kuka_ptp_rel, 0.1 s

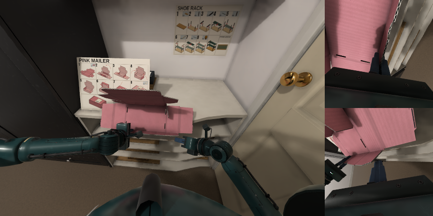R joints -8 23 -13 125 41 -54 26, 423 -109 722, 62 59 -53, 18 -76 -63, 0. L joints 70 46 -102 121 13 -66 -1, 488 132 731, 74 -12 -66, -65 10 -75, 3. Torso joints 259. Base. Head -5 40. Camera 114 -7 1197, 76 -6 -64, -8 -100 0

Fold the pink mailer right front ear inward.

R: PTP_REL {A1 5.18, A2 0.25, A3 -0.19, A4 -0.88, A5 1.38, A6 -4.49, A7 1.67}
L: PTP_REL {A1 0.00, A2 0.07, A3 0.01, A4 0.04, A5 -0.01, A6 0.05, A7 0.00}
L: GRIP(0.0)
